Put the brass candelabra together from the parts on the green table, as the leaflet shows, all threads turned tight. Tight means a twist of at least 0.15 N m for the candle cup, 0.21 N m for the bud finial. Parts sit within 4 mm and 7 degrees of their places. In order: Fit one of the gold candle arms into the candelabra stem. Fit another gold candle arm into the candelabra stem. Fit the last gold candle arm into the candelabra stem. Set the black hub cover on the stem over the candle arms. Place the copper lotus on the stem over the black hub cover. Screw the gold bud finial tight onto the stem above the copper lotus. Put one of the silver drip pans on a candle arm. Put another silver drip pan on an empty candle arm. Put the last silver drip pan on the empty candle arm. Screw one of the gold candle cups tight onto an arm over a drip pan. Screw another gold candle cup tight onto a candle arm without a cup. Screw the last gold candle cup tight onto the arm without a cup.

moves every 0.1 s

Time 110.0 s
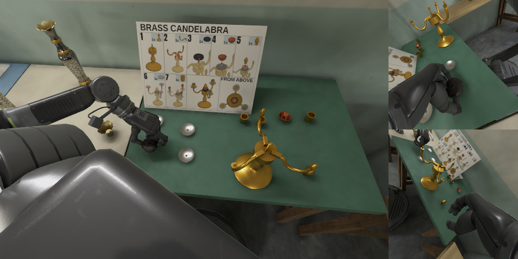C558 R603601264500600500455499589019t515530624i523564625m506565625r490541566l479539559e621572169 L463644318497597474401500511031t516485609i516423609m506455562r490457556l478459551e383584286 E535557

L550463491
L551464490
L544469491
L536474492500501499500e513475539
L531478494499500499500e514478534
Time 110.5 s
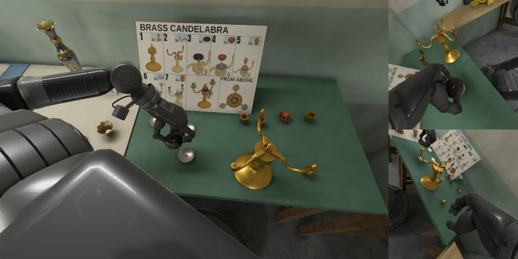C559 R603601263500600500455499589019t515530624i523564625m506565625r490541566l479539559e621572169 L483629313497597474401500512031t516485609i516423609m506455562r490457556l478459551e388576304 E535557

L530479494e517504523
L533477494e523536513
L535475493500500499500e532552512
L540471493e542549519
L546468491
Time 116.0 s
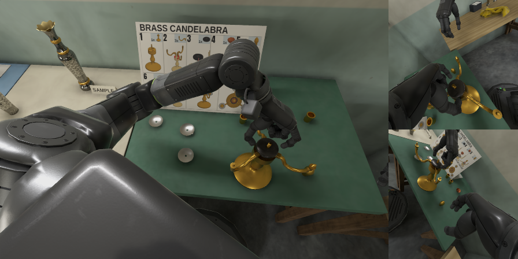C558 R600606272499600499457500590051t515514624i523580625m506580625r490541566l479539559e622579177 L543611302496597476401499512040t515491616i515416617m506456573r490460565l479461559e455604329 E535557

R487524551500505499500 L486480519502503499500m500500501
R485526556500506499500 L478483529504505499500
R484527558500506500500 L472488537505506498500e473488506
R484527558501506500500 L467492543506507498500e467489503
R484527557501506499500 L465494544506507498500
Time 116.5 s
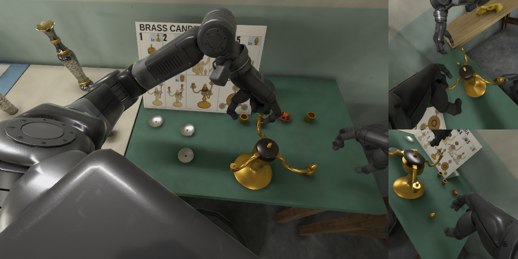C559 R594619299499600499465500594053t515513624i523581625m506581625r490541566l479539559e618595203 L531605318497599484402500521040t515491616i515416617m506456574r490460566l479461559e445598332 E535557

R485526557501506499500 L464495545506508498500
R485526556500506499500 L465495545506508498500
R486527556501506500500 L466495545506508498500
R486527556501506499500 L466495544506508499500
R487528556501506499500 L468495541506507499500
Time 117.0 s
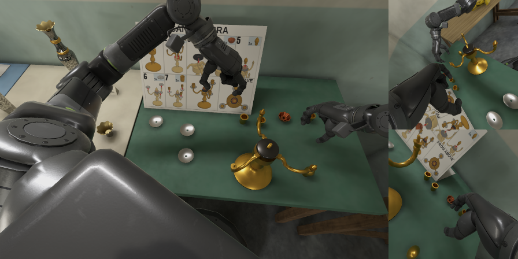C559 R586633326500600499474501597053t515513624i523581625m506581625r490541566l479539559e608602227 L514603340498600494406500534040t515491616i515416617m506456574r490460566l479461559e430591332 E535557

R486527556501506499500 L472495535506506499500
R487526553501506500500 L479496527505505499500
R489523548501505500500 L485497518503504499500
R492518536501504500500 L492497509
R495511524501503500500 L497498503
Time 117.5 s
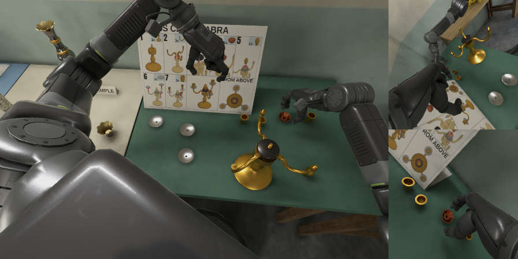C559 R581643348500600498481501598053t515513624i523581625m506581625r490541566l479539559e594601248 L506602351500600499408500540040t515491616i515416617m506456574r490460566l479461559e425587331 E535557

R498506513
R500502505
hold
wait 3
L501499498
R500498498 L502498497
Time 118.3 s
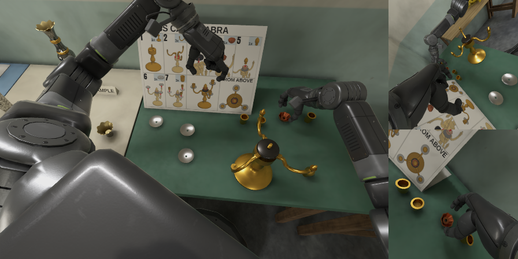C559 R580645352500600499483501599053t515513624i523581625m506581625r490541566l479539559e592600251 L506602351500600499408500539040t515491616i515416617m506456574r490460566l479461559e425587331 E535557

hold
hold
R501498498
L500499499
hold
R500502499
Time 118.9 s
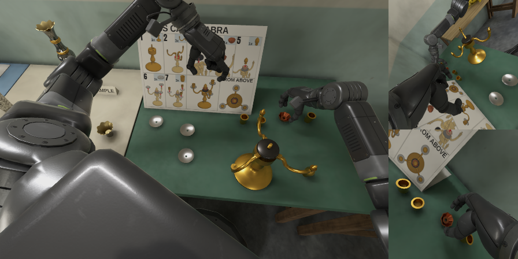C559 R580645351500600499483501599053t515513624i523581625m506581625r490541566l479539559e592601250 L506602351500600499408500540040t515491616i515416617m506456574r490460566l479461559e425587331 E535557

R501507499501501499500
R501512499
R502514499t500504500i500498500m500498500
R501513498t500510500i500492500m500492500
R500510498t500513500i500488500m500488500
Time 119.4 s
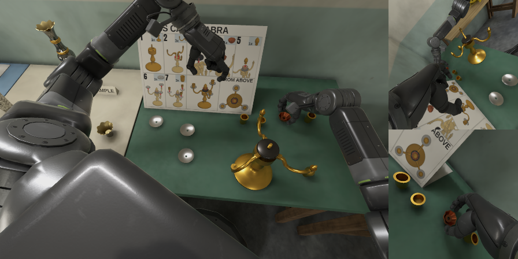C559 R581651351500600500484500599042t515519625i523576625m506576625r490541566l479539559e591602250 L506602351500600499408500539040t515491616i515416617m506456574r490460566l479461559e425587331 E535557

R500505499t500512500i500488500m500488500
Rt500499500i500499500m500492500
Rt501511498i499496499m500498499r500500499l500500499
Rt502524493i499491498m500494497r500500497l500500497
Rt503534488i498486496m500489495
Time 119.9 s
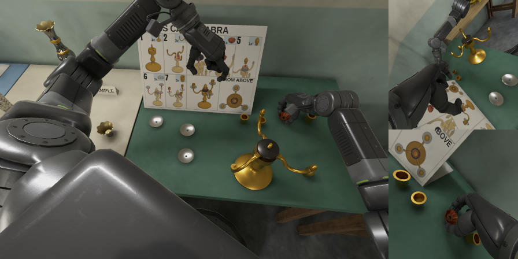C559 R581652351501600500484500599034t515523624i524573626m506572625r490541564l479539558e590603250 L506602351500600499408500539040t515491616i515416617m506456574r490460566l479461559e425587331 E535557

Rt503531489i498485496m499487495r500500497l501500497
Rt503531489i498481495m499484494r500500497l501501498
Ri498480495m499483494l501501498
Rr500500497l500500498
hold
Rm500485495r500500497l500500498
hold
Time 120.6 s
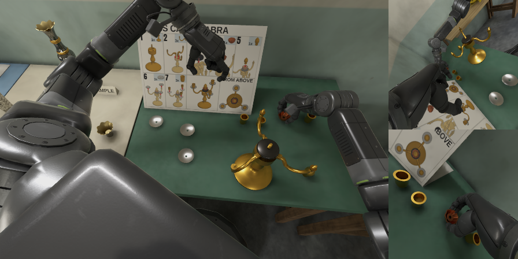C559 R581652351501600500484500599032t515524624i523572625m505571625r491540558l479540553e590603250 L506602351500600499408500540040t515491616i515416617m506456574r490460566l479461559e425587331 E535557

hold
R500496499r499501498l500501499
R500492498
R498485496
R496478492r500502499l500501499
R491470486500498500500
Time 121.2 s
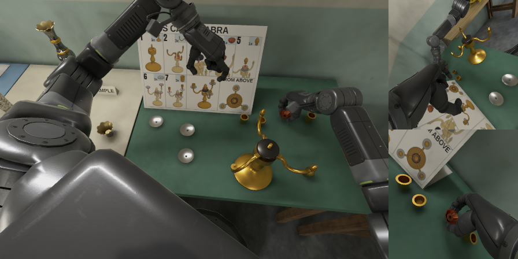C559 R580647350501600500484500599032t515524624i523572625m506571625r490542556l478541551e592602249 L506602351500600499408500539040t515491616i515416617m506456574r490460566l479461559e425587331 E535557

R486465480500497500500
R481461473500496501500e517497486
R478459468500495501500
R476457465500495500500
R474457465499494500500
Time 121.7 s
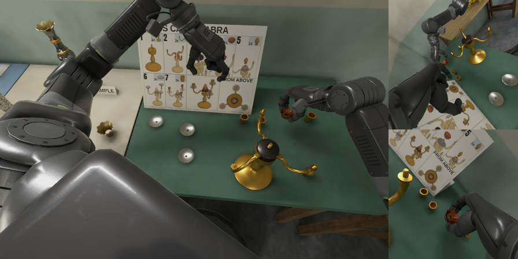C559 R571629338501600501477499597032t515524624i523572625m506571625r490543556l478542551e599601242 L506602351500600499408500539040t515491616i515416617m506456574r490460566l479461559e425587331 E535557

R474457465499495500500
R474456465499494501500
R475456464499495501500
R475458464500495501500
R474462463500495500500
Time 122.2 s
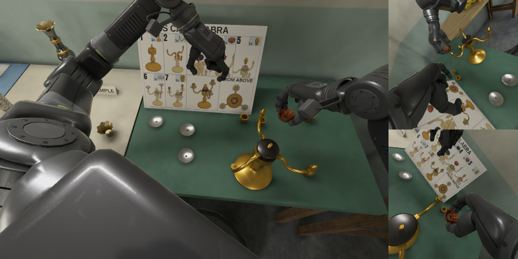C559 R559609321500600501469499595032t515524624i523572625m506571625r490543556l478542551e604598240 L506602351500600499408500540040t515491616i515416617m506456574r490460566l479461559e425587332 E535557

R472468461499494500500
R472478461499494500500
R473487463499495500500
R478497469499496501500
R484502476
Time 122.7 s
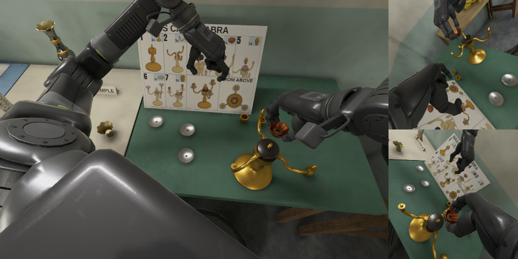C559 R546600304501600500461500592032t515524624i523572625m506571625r490543556l478542551e604597241 L506602351500600499408500540040t515491616i515416617m506456574r490460566l479461559e425587332 E535557

R491505486
R496504493500499500500
R499503498
hold
R500499499
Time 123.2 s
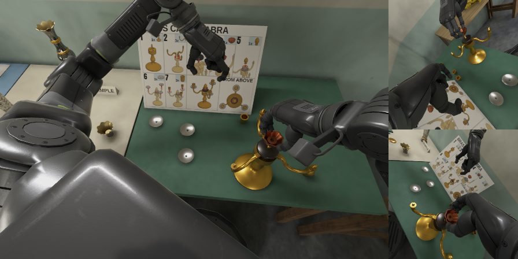C559 R544602301500600500460500592032t515524624i523572625m506571625r490543556l478542551e604599239 L506602351500600499408500540040t515491616i515416617m506456574r490460566l479461559e425587332 E535557

hold
hold
R501500498
R501502498501500501500
R502504497502500501500
R502505497503500501500
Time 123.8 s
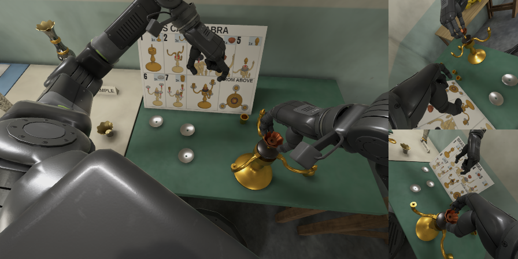C559 R544603300499600501460499592032t515524624i523572625m506571625r490543556l478542551e604600238 L506602351500600499408500540040t515491616i515416617m506456574r490460566l479461559e425587332 E535557

R502506497502500501500
R502507498
R501509498
R500511499
R500509499
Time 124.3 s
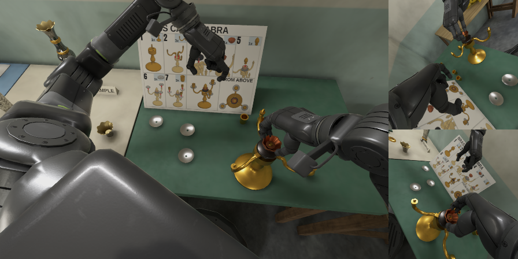C559 R544607300499600503460497592032t515524624i523572625m506571625r490543556l478542551e604603234 L506602351500600499408500540040t515491616i515416617m506456574r490460566l479461559e425587332 E535557

R501507499
hold
hold
R500499499
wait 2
Rt501516496i499490498m500492498
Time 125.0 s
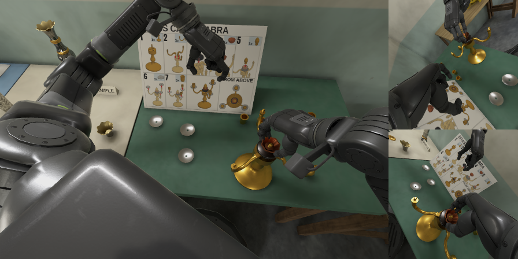C559 R544609300499600503460497592032t515524624i523572625m506571625r490543556l478542551e604604232 L506602351500600499408500539040t515491616i515416617m506456574r490460566l479461559e425587332 E535557

R500498498t499500500i500499500m500499500
Rt500499500i500501500m500501500
Rt500499500i500502500m500502500
Rt501499500i500502500m500502500
Rt501498500i500503500m500502500
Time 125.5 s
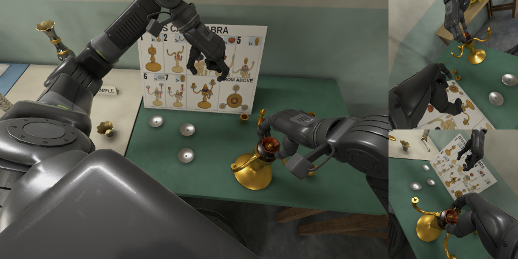C559 R544609300499600503460497592039t515521624i524575626m506574625r490543556l478542551e604604232 L506602351500600499408500540040t515491616i515416617m506456574r490460566l479461559e425587332 E535557

Rt501492500i500507500m500507500r500499504l500499503
Rt500493500i500505500
R501499499i500502500m501504500r500497504l501498506
Rt500499500m501500500r500499505
R501497499r500499505l500500503
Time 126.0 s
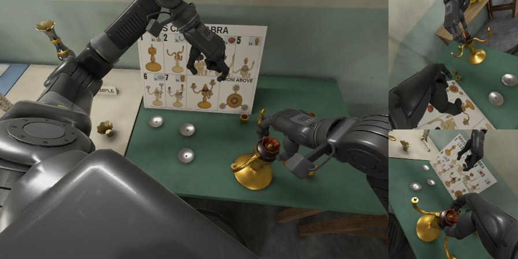C559 R544609300499600503460497592051t515514624i524580626m506580626r490540561l479539556e604604232 L506602351500600499408500540040t515491616i515416617m506456574r490460566l479461559e425587332 E535557

R501494499r500500504l500500502
R504490499500498500500l500500502
R510488498500495500500
R519490498500489500500t500505500i500495500m500495500r500500501
R528497497500483500500
